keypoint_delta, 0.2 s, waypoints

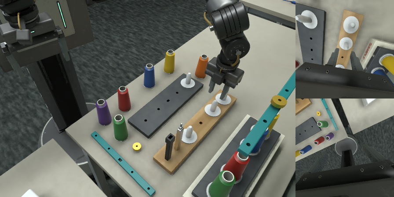R -276 383 467, 0 100 0, -82 0 -57, 110. L 247 592 559, -1 100 0, 74 1 -67, 36. Base. Camera 715, 0 75 67, 100 0 0

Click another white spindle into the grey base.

R500500501 L502506497500499499500500499 B500500500
